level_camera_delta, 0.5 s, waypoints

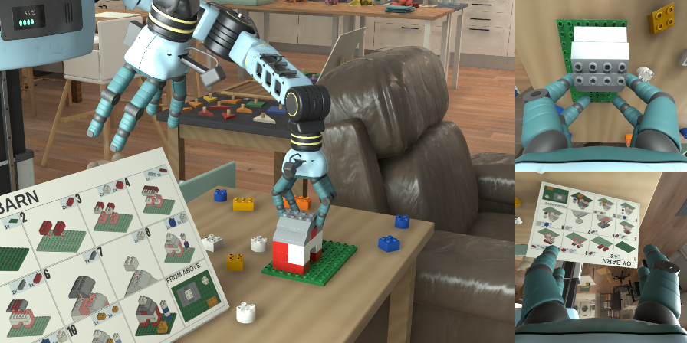R -156 245 979, -35 92 17, -43 0 -90, 112, tips 19 -66 131, 19 66 131, -19 66 131, -19 -66 131. L 96 528 1395, 0 100 0, -90 0 43, 60, tips 19 37 131, 19 -40 131, -19 -24 130, -19 25 130. Base. Camera 626, 0 30 95, 100 -1 0

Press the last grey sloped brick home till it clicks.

R501500500m500500500r500500500 L500502500500500500513t500507500i500496499m500480500r500519500 B500500500
